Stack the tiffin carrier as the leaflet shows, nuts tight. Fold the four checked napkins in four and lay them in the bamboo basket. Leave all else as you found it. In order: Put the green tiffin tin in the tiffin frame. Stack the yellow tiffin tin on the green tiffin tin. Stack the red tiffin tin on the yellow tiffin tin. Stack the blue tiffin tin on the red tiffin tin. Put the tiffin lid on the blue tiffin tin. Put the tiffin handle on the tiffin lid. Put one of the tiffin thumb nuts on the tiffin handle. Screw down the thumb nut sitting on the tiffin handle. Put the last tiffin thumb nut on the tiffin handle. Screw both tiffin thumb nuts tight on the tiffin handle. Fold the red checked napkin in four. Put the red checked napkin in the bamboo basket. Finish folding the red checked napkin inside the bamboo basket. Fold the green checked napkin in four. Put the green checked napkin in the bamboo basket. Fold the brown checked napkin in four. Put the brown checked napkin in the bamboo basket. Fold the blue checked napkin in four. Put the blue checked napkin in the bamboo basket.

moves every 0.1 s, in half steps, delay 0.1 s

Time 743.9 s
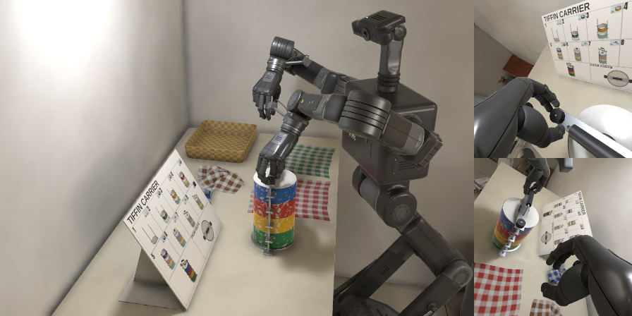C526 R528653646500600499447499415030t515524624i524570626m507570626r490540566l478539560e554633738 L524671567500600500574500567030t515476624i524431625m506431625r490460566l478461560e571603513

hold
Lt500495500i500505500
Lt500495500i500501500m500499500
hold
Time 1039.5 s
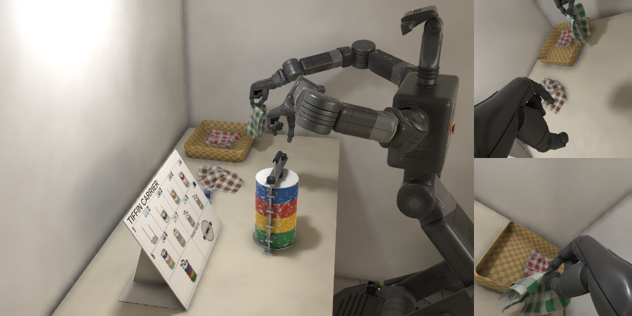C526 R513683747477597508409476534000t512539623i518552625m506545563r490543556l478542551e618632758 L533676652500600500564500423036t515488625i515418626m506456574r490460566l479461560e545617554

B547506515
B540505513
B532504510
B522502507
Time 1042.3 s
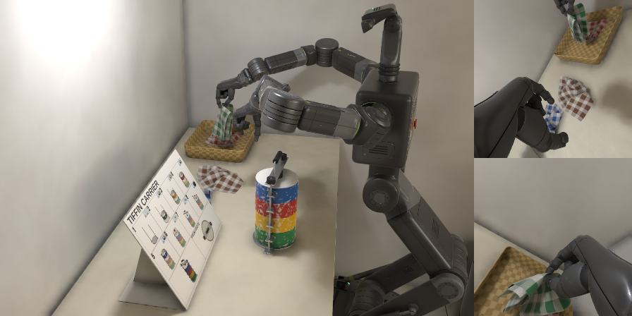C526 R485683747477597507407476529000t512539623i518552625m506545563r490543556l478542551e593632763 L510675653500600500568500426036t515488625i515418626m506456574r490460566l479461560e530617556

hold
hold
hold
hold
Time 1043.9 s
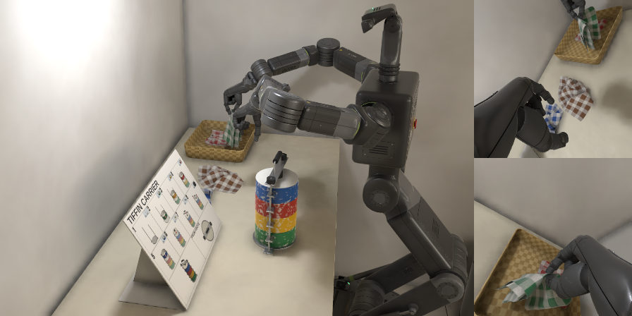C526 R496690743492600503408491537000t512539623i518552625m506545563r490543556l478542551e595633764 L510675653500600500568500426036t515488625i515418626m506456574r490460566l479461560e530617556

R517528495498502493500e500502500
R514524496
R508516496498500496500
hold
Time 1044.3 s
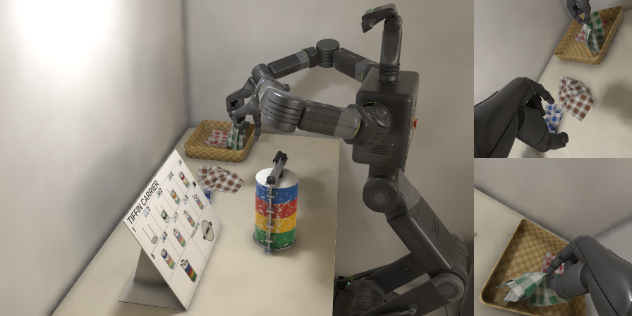C526 R499695742496600502408495538000t512539623i518552625m506545563r490543556l478542551e595633764 L510675653500600500568500426036t515488625i515418626m506456574r490460566l479461560e530616556

R503502500
R497502500
R493506502
R485510503
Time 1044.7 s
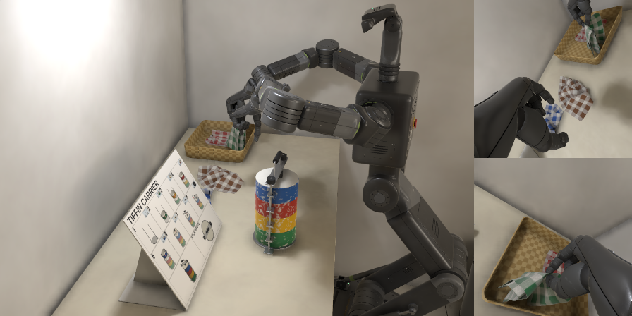C526 R499697742497600501408497538000t512539623i518552625m506545563r490543556l478542551e594634764 L510675653500600500568500426036t515488625i515418626m506456574r490460566l479461560e530616556

R481514505
R479516504
R478516505
R476514504
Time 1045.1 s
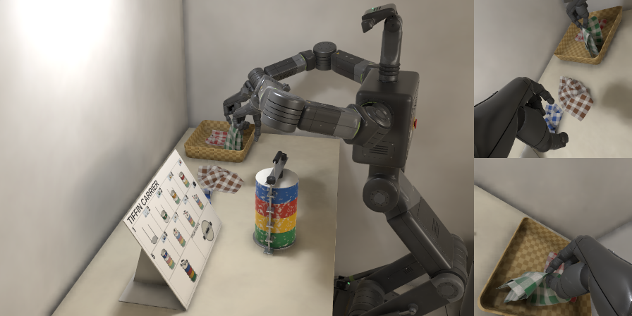C526 R494700743497600501408497538000t512539623i518552625m506545563r490543556l478542551e590636762 L510676653500600500568500426036t515488625i515418626m506456574r490460566l479461560e530616556

R478516505
R478514505500500503500
R478514505
R478514505
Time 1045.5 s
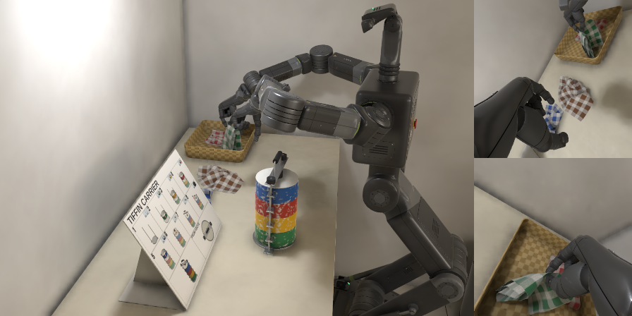C526 R489703744496600501408496538000t512539623i518552625m506545563r490543556l478542551e587639759 L510675653500600500568500426036t515488625i515418626m506456574r490460566l479461560e530616556

R478514505502500501500
R478512505
R478512505
R483510505500500503500
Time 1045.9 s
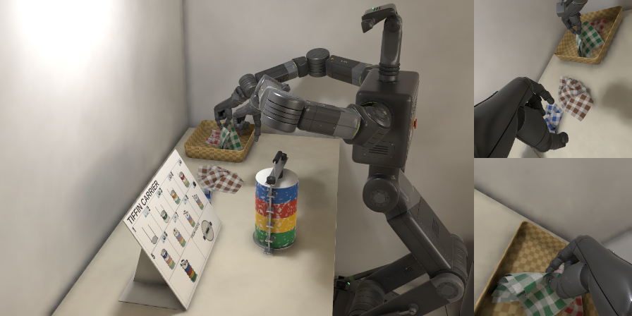C526 R485707745496600502408496538000t512539623i518552625m506545563r490543556l478542551e583642756 L510675653500600500568500426036t515488625i515418626m506456574r490460566l479461560e530616556

R487506503
hold
hold
R502498501
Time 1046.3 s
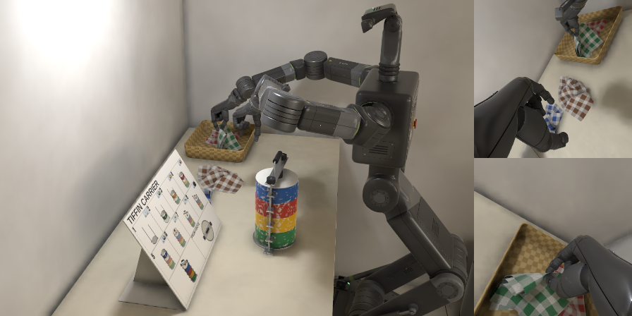C526 R482708745495600502408495538000t512539623i518552625m506545563r490543556l478542551e582643755 L510675653500600500568500426036t515488625i515418626m506456574r490460566l479461560e530616556

hold
hold
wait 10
R502498501500506500500
R497500503500512497500
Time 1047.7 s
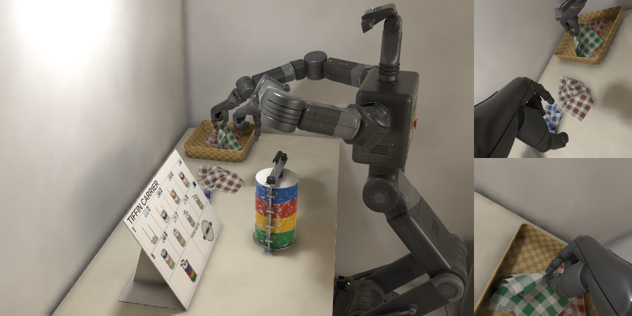C526 R482708746495600502408495539000t512539623i518552625m506545563r490543556l478542551e582643755 L510675653500600500568500426036t515488625i515418626m506456574r490460566l479461560e530616556

R493502505500518497500e482496480
R491504505500522497500
R492506506498526499500
R489508507497526497500
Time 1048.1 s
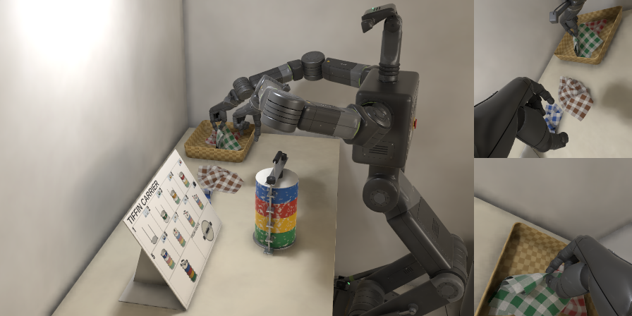C526 R480709747497600502414497552000t512539623i518552625m506545563r490543556l478542551e578643751 L510676653500600500568500426036t515488625i515418626m506456574r490460566l479461560e530616556

R491510508498524499500
R489510507500524497500
R490512510500524500500
R488514508500524500500
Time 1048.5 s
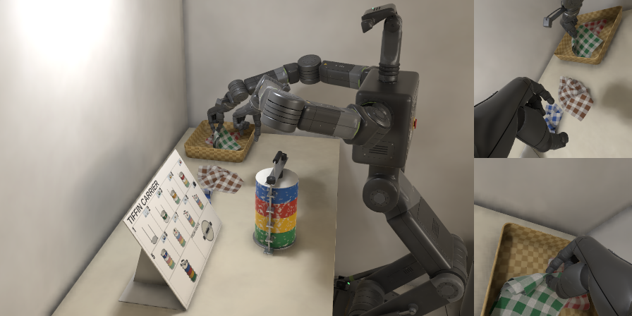C526 R478712748499600501424498565000t512539623i518552625m506545563r490543556l478542551e574646745 L510675653500600500568500426036t515488625i515418626m506456574r490460566l479461560e530616556

R490516510500522500500
R488516508500522500500
R491514508502518501500
R495512506502512501500
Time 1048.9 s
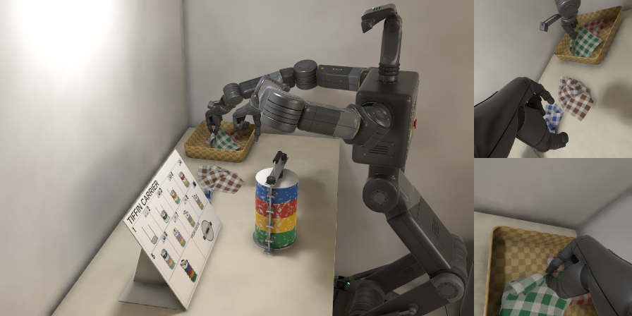C526 R475716750499600501434499575000t512539623i518552625m506545563r490543556l478542551e570649739 L510675653500600500568500426036t515488625i515418626m506456574r490460566l479461560e530616556

R499504504502506501500
hold
hold
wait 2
R499502502
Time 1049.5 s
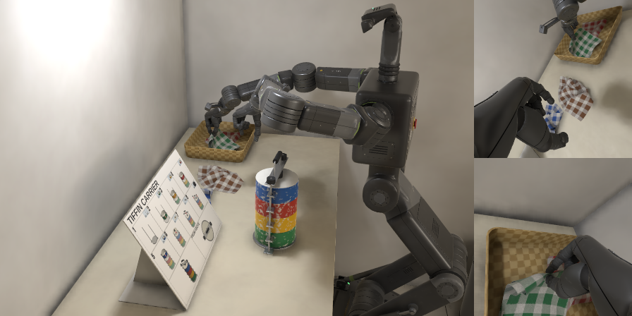C526 R475716750498600502436498577000t512539623i518552625m506545563r490543556l478542551e569650737 L510675653500600500568500426036t515488625i515418626m506456574r490460566l479461560e530616556

R497506503499502502500
R495510506499504504500
R494512508499504507500
R492514506499502507500
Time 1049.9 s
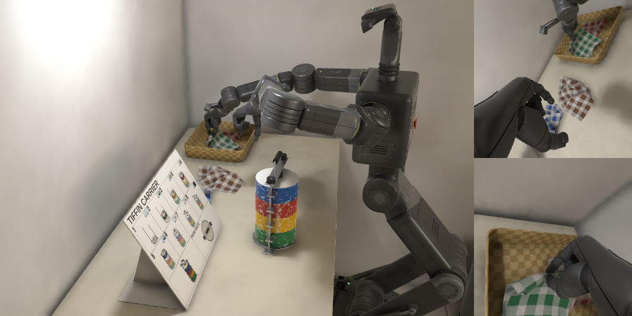C526 R474718751497600501438497578000t512539623i518552625m506545563r490543556l478542551e568652736 L510675653500600500568500426036t515488625i515418626m506456574r490460566l479461560e530616556

R492516506499502507500
R494516508501502506500
R494516508501502506500
R495516506501502508500
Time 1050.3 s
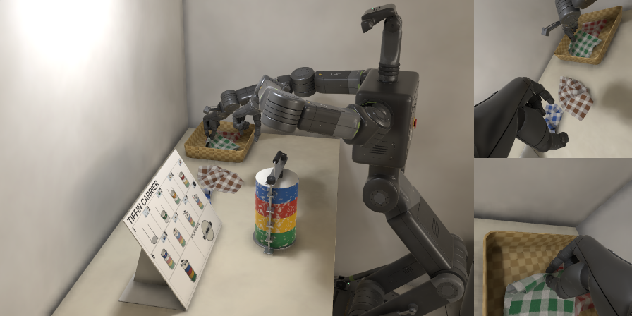C526 R471722752493600501439495579000t512539623i518552625m506545563r490543556l478542551e568655733 L510676653500600500568500426036t515488625i515418626m506456574r490460566l479461560e530616556

R495518503501500508500
R496518505501500508500
R495516506501500508500
R496514505
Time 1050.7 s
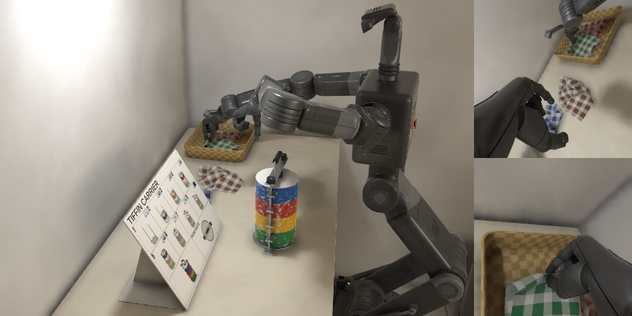C526 R470725754488599502439491579000t512539623i518552625m506545563r490543556l478542551e568658732 L510675653500600500568500426036t515488625i515418626m506456574r490460566l479461560e530616556

R500510503500500503500
R502502501500500503500
hold
hold
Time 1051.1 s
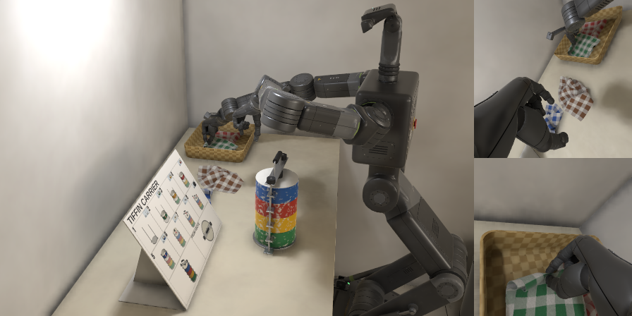C526 R469727754485599502440490579000t512539623i518552625m506545563r490543556l478542551e568660732 L510676653500600500568500426036t515488625i515418626m506456574r490460566l479461560e530616556

hold
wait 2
R503496503
hold
hold
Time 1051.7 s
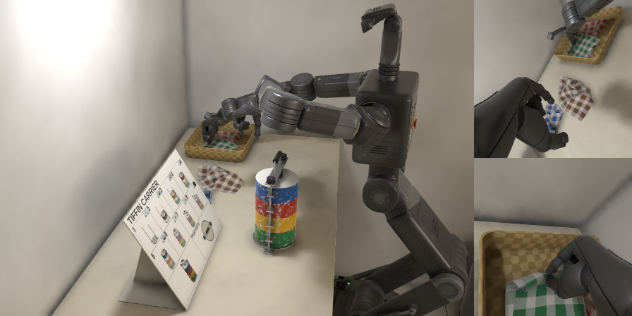C526 R469727754485599502440489579000t512539623i518552625m506545563r490543556l478542551e568660732 L510675653500600500568500426036t515488625i515418626m506456574r490460566l479461560e530616556

R503498500
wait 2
Rt504515494i501486493l500500501
Rt504499499i499502499m500499504r500500503l501498502
Rt503482501i498520501m500499506r500497505l501497504
Rt503475501i498527501m500499509r500498505l501498508
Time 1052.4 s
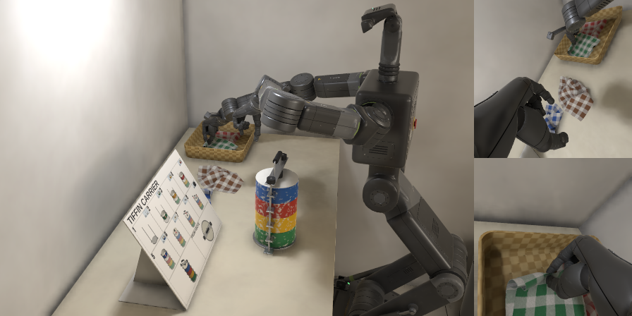C526 R469727754485599502440489579000t512538623i517553624m506544565r490543558l478541552e568660732 L510675653500600500568500426036t515488625i515418626m506456574r490460566l479461560e530616556

Rt501477501i498525501r500499503l500499506
Ri499512500m500500505r500500502l500500504
Rt500496500r500500502l500500502
Rr500500502
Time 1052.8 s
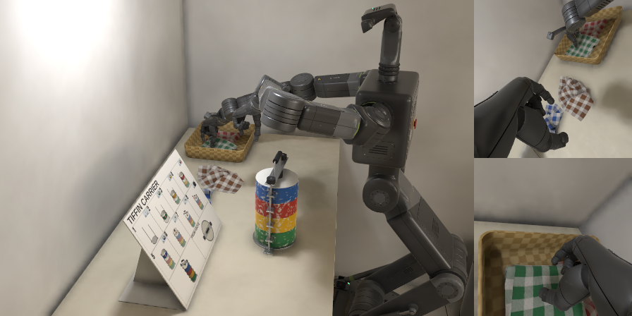C526 R469727754485599502440489579032t515514624i515580625m506543573r490541562l478539559e568660732 L510675653500600500568500426036t515488625i515418626m506456574r490460566l479461560e530616556

Rr500500502
Rr500500502
Rr500500502
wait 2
R503486500500498500500
R504472498501496498500
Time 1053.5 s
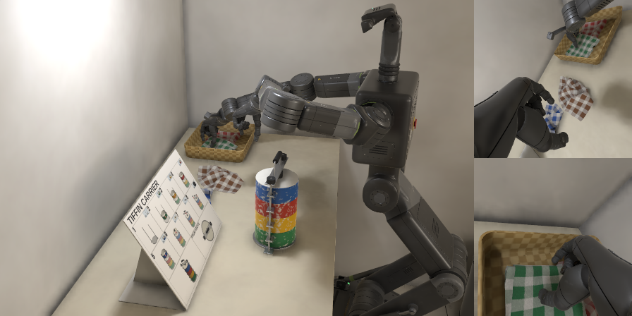C526 R469727754485599502439490579032t515514624i515580625m506544574r490541566l478539560e568659732 L510676653500600500568500426036t515488625i515418626m506456574r490460566l479461560e530616556

R504456498503492497500e505466519
R507450495503488497500
R509446495504484495500
R514446493504480495500
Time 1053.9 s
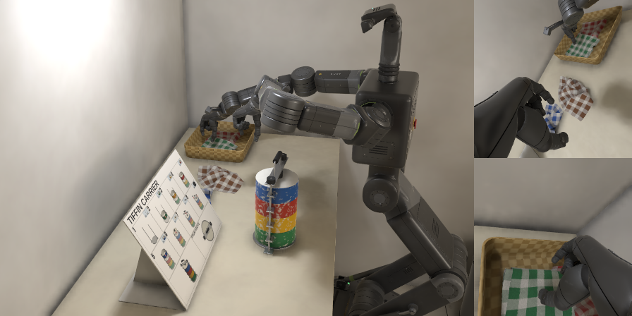C526 R470718753487599503434489574032t515514624i515580625m506544574r490541566l478539560e569652738 L510676653500600500568500426036t515488625i515418626m506456574r490460566l479461560e530617556

R521446494504476495500
R529448493505476497500
R536450491505476497500
R539454490504476495500e534458543
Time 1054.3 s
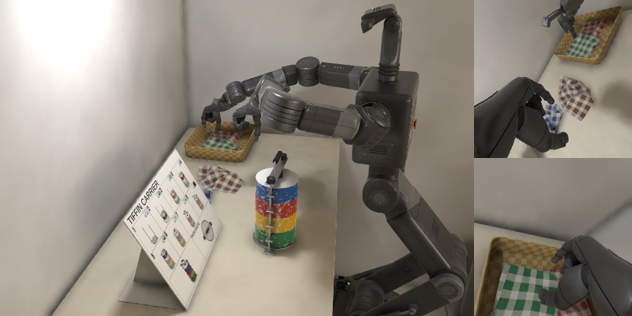C526 R474708752489599505422489562032t515514624i515580625m506544574r490541566l478539560e575645747 L510675653500600500568500426036t515488625i515418626m506456574r490460566l479461560e530617556

R535464492504480495500
R526474493503486497500
R515488494
R507492498
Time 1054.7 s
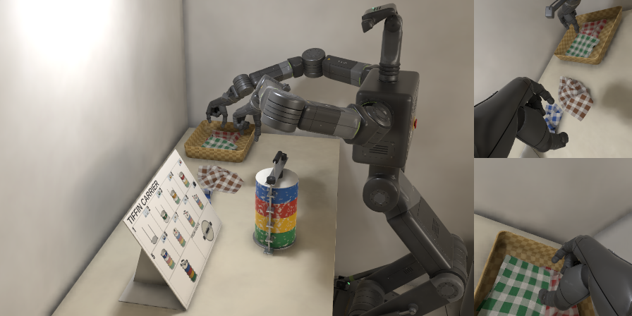C526 R479703750491599506416489554032t515514624i515580625m506544574r490541566l478539560e580639752 L510675653500600500568500426036t515488625i515418626m506456574r490460566l479461560e530616556

hold
hold
hold
R504494483t500505500i500495500 L504488495
R508488462498500499500 L502480491
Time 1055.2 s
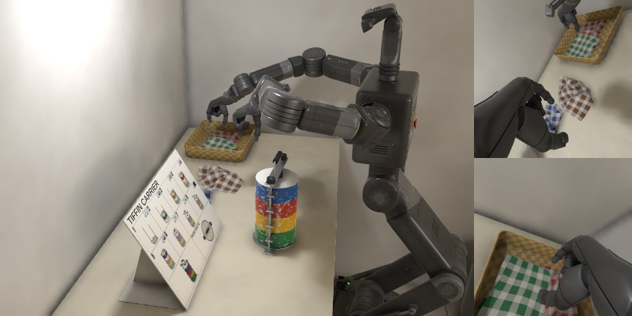C526 R480703750491599506416490554031t515515624i515579625m506544574r490541566l478539560e580639752 L510675653500600500568500426036t515488625i515418626m506456574r490460566l479461560e530616556

R511484436498502496500i500495500 L501468486502502501500
R514482423t500504500i500495500 L501462480
R514484413498504496500i500495500e479484475 L502460478503502503500
R516486415497504495500t500503500e480482474 L502460478503502503500
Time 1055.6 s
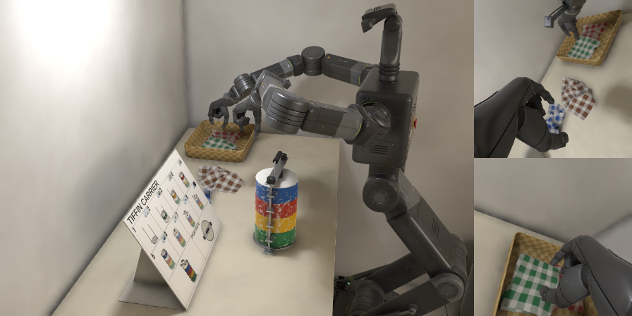C526 R482700736493600505417492555023t515520624i515572625m506543574r490541566l478539560e578636750 L510669650499600501567501426036t515488625i515418626m506456574r490460566l479461560e533616552

R516492415497504495500t500499500i500499500e478484469 L502460478502504501500
R517494416497504497500t500504500i500495499m500500499r500500499l501500499 L502458478500504503500
R518500411497506497500t500501500i500499500m500500501r500499500l501500500 L503462477
R520504413497508497500i500498500m500500501 L505464478502502501500
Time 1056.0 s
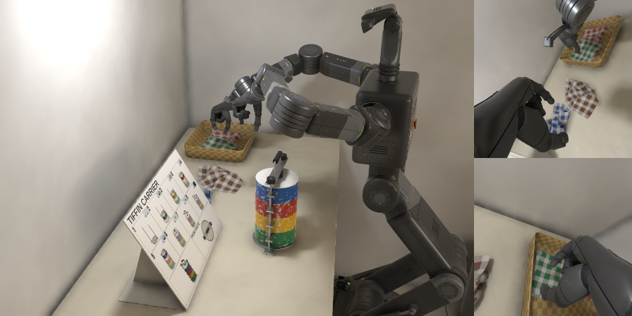C526 R485699719496600503419495558018t515523624i515569625m506543573r490540565l479539559e573634744 L510661645498600502565503424036t515488625i515418626m506456574r490460566l479461560e536616547

R519506410498508496500t500505499i500495499m500500499r500500499l500500499 L505464475502502501500
R521508411498508496500t500501500i500501500m500501500r500500501l499500500e471502453 L505462475502502501500
R521512411497508497500l500500501e471498448 L505462475502502501500
R520516416498508499500m500500501r500500501l500500501 L507464475502502501500
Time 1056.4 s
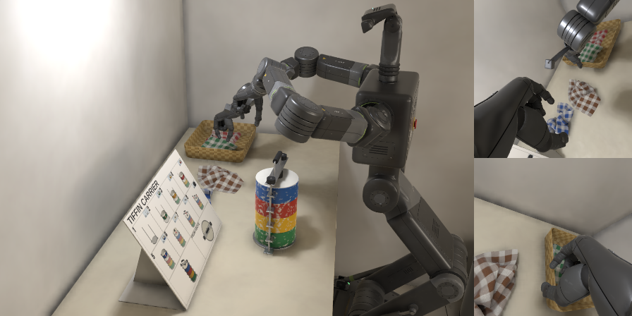C526 R488701701498600501422498563017t515524624i515569625m506544574r490540566l478539560e568634735 L511655640497600504564505424036t515488625i515418626m506456574r490460566l479461560e540617542

R519518417498508499500 L507466475500502503500
R519520420498508496500 L509468474502502501500
R516520423497508497500 L507468472502504501500
R515524427498508499500 L507468469
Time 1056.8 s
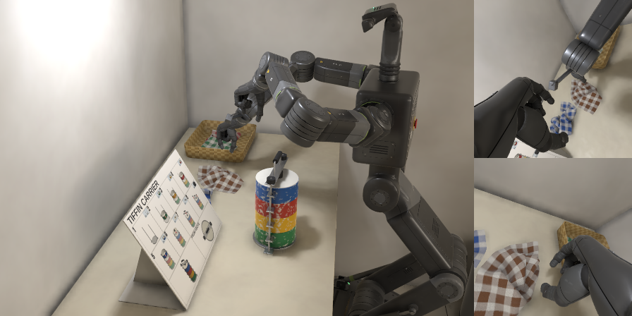C526 R491705685500600500426500567018t515524624i515570625m506544574r490540566l478539560e563637724 L512648635496600505563506422036t515488625i515418626m506456574r490460566l479461560e543618538

R513534430500508500500e482552449 L508468468502502501500
R511544436500508500500e485576452 L510468469503502503500
R509560438500508500500e491592448 L510470469
R507564444499510502500e496588445 L508470471500502503500
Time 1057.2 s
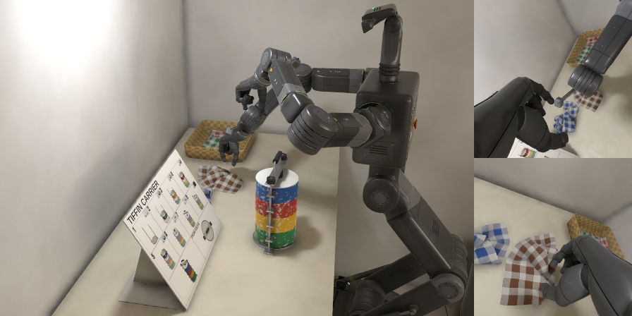C526 R493716670500600500430500571018t515524624i515570625m506544574r490540566l478539560e560650714 L513642627495600507562508422036t515488625i515418626m506456574r490460566l479461560e547621534

R505558455e501576452 L506474477
R506542471500506500500e505558463 L507482485500502500500
R503522487 L504490495
L503494500
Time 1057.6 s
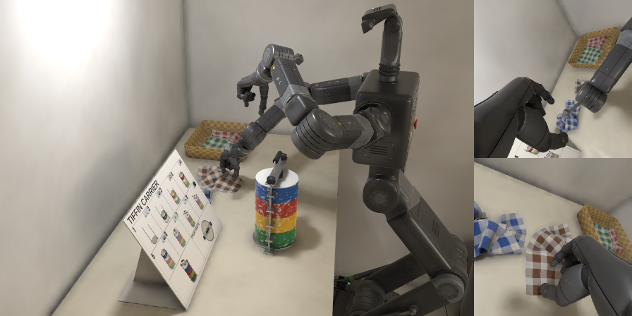C526 R494724665500600500433500574018t515524624i515570625m506544574r490540566l478539560e561662707 L513639624495600507561509421036t515488625i515418626m506456574r490460566l479461560e549622532

hold
hold
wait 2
R503502500
R502508501e504518495
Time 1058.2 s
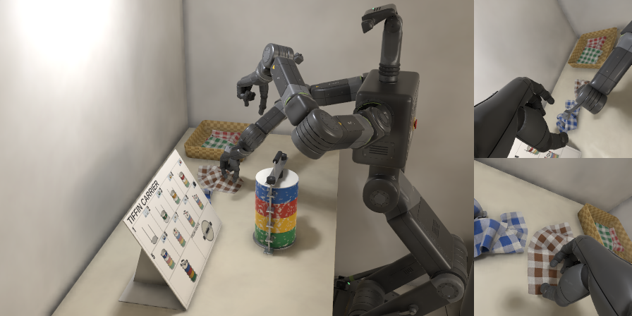C526 R494724665500600500433500574018t515524624i515570625m506544574r490540566l478539560e561662707 L513639624495600507561509421036t515488625i515418626m506456574r490460566l479461560e549622532

R502514501e505526494
R502518501e506528492
R500518500e506524492
R500518500e506524489
